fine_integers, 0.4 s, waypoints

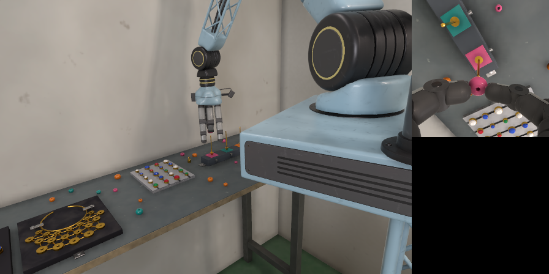R 609 -227 140, 0 0 -100, -67 74 0, 15, tips 0 -23 158, 30 94 177, 0 15 160, -30 94 176. Base. Camera -55 582 457, 62 -72 -31, -77 -63 -7
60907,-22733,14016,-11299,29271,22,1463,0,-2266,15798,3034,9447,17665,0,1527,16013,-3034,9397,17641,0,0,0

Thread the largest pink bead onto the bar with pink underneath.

60964,-22669,12422,-11291,29261,3,1,0,-1888,15619,3034,9436,17673,0,930,15743,-3034,9471,17628,8,0,2
